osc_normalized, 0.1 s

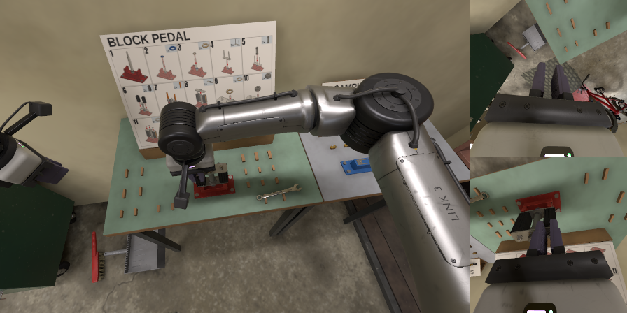R 455 50 139, 0 0 -100, 0 100 0, 10. L 470 345 203, 13 -11 -98, -65 -76 0, 15. Base. Head -8 60. Camera 226 -10 601, 49 -7 -87, -14 -99 0

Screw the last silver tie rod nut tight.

[0.001, 0.013, 0.000, 0.000, 0.001, -0.292, 0.84, 0.000, 0.000, 0.000, 0.000, 0.000, 0.000, 0.68, 0.000, 0.000, 0.000, 0.000, 0.000]
